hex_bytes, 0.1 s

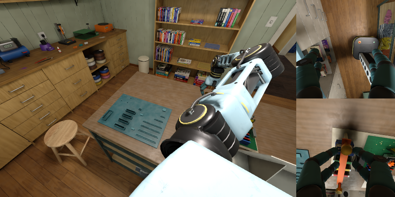R 391 500 556, -2 100 -9, 96 -1 -29, 30, tips 18 -23 131, 19 23 131, -19 23 131, -19 -22 131. L -409 429 -232, 0 100 0, 58 0 82, 112, tips 19 66 131, 19 -66 131, -19 -66 131, -19 66 131. Base. Head -55 44. Camera 660, 0 70 72, 100 0 0

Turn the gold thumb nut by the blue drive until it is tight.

8038307FC7D0807551BB1800800800800800800800800800800800800800800800800800800000800800800800800800800800800800800800800800800800800
